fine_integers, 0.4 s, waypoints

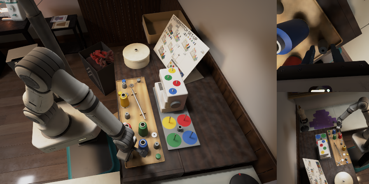R 333 333 912, 0 0 -100, 74 -67 0, 42. Base. Camera 602 339 1762, -58 15 -80, 31 95 -5
33263,33264,91154,-28707,-12758,-70,4221,0,0,0

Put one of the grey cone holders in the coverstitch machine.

33267,33270,91182,-28661,-12864,-66,0,13,0,-1
